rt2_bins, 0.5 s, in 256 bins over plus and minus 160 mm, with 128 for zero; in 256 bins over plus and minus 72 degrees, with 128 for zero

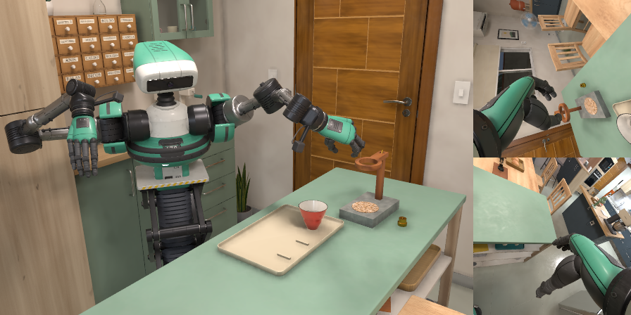R 466 -250 294, 0 1 -100, 100 0 0, 96, tips 15 -12 123, 21 106 124, 4 106 125, -13 107 122, -28 104 102. L 584 455 295, -56 45 -70, -62 -79 -1, 38, tips 15 -20 124, 24 -73 125, 6 -73 125, -10 -40 66, -21 -39 59. Base. Camera 1656 -121 674, -92 22 -31, 24 97 -3

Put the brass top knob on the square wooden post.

0 128 128 128 128 128 128 0 128 128 128 128 128 128 128 128 128 128 128 128 128 128 128 128 128 128 128 128 128 155 128 128 128 128 128 128 128 128 128 128 128 128 128 128 128 128 128 128
